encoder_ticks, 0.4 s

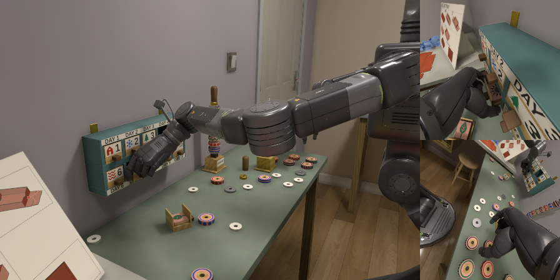R joints 67 79 -85 130 93 -45 -32, 301 -216 132, 0 0 -100, 26 97 -1, 45, tips 15 6 124, 15 88 125, 6 44 74, -10 40 66, -21 39 59. L joints 68 50 -74 78 28 -79 133, 624 445 152, 53 -2 -85, -3 -100 0, 40, tips 15 -9 124, 14 -83 125, 7 -45 62, -10 -42 56, -22 -41 51. Torso joints 308. Base. Camera 13 1037 499, 50 -81 -29, -85 -52 -1
2813,2950,1076,3527,3104,1533,1682,45,15,6,124,15,88,125,6,44,74,-10,40,66,-21,39,59,2821,2619,1210,2940,2369,1151,3563,40,15,-9,124,14,-83,125,7,-45,62,-10,-42,56,-22,-41,51,308,0,0,2048

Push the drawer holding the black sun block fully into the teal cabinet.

2813,2950,1076,3527,3104,1533,1682,45,15,6,124,15,88,125,6,44,74,-10,40,66,-21,39,59,2821,2620,1210,2940,2370,1151,3563,46,15,-6,124,15,-88,125,7,-44,72,-10,-40,62,-22,-39,56,308,0,0,2048
